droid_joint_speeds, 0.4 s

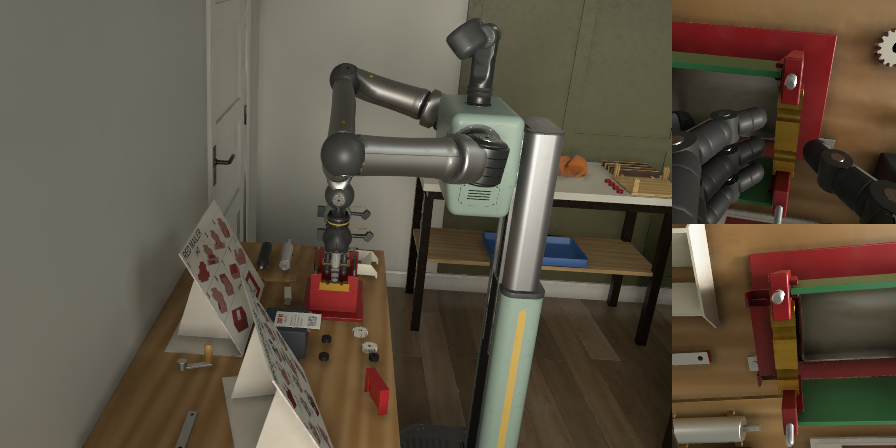R joints 107 17 -123 120 -60 2 98, 403 -87 127, -1 -5 -100, 0 100 -5, 126, tips 0 -89 137, 23 100 131, 0 91 137, -23 102 129. L joints 98 28 -114 123 -64 -5 92, 399 82 125, 0 -10 -100, 0 100 -10, 27, tips 0 23 145, 23 -21 147, 0 -21 147, -23 -22 147. Torso joints 810. Base. Camera 385 1793 909, 1 -94 -35, -100 -3 6

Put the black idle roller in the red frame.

[0.16, 0.15, 0.01, -0.01, -0.03, 0.11, -0.16, 0.00, 0.000, 0.000, 0.000, 0.000, 0.000, 0.000, 0.000, 0.000, 0.000, 0.000, 0.000, 0.000, 0.18, 0.11, 0.11, 0.11, -0.13, 0.21, 0.04, 0.79, 0.000, 0.000, 0.000, 0.000, 0.000, 0.000, 0.000, 0.000, 0.000, 0.000, 0.000, 0.000, 0.001, 0.000, 0.000, 0.000]
